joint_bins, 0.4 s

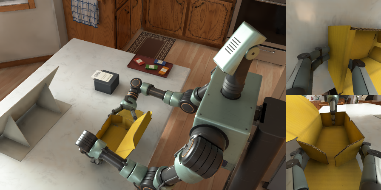R joints 23 9 66 76 -96 -4, 526 -98 958, -5 93 -37, 100 5 0, 126, tips 0 -83 140, 12 70 147, -12 74 146. L joints 21 -5 90 22 -109 99, 520 108 946, 0 -42 -91, 0 -91 42, 7, tips 0 8 143, 12 -16 145, -12 -16 145. Torso joints 814. Base. Camera 58 787 2073, 27 -69 -67, -91 -41 4

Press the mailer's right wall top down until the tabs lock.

127 133 129 134 128 128 255 128 129 130 128 132 127 128 126 129 128 124 130 116 126 128 0 128 128 128 128 129 128 128 129 128 128 128 128 128
